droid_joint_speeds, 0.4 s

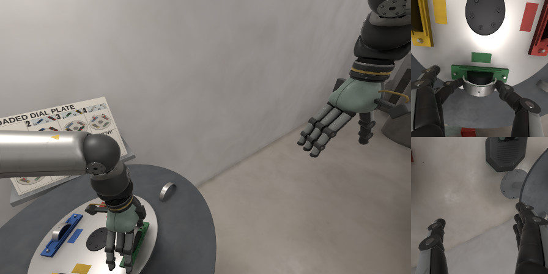R joints -7 144 20 105 -79 53 34, 432 -383 341, -1 0 -100, 0 100 0, 126, tips 0 -75 145, 23 74 147, 0 74 147, -23 74 147. L joints 113 31 -115 118 -70 11 -22, 456 135 62, 1 1 -100, 96 -29 0, 58, tips 0 38 145, 23 -78 145, 0 -37 146, -23 -79 145. Torso joints 686. Base. Camera 142 -18 583, 82 -15 -55, -18 -98 0

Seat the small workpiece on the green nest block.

[0.00, 0.00, 0.00, 0.00, 0.00, 0.00, 0.00, 0.00, 0.000, 0.000, 0.000, 0.000, 0.000, 0.000, 0.000, 0.000, 0.000, 0.000, 0.000, 0.000, -0.01, -0.01, 0.00, 0.00, 0.00, -0.01, 0.01, 0.66, 0.000, 0.000, 0.000, 0.000, 0.000, 0.000, 0.000, 0.000, 0.000, 0.000, 0.000, 0.000, 0.000, 0.000, 0.000, 0.000]
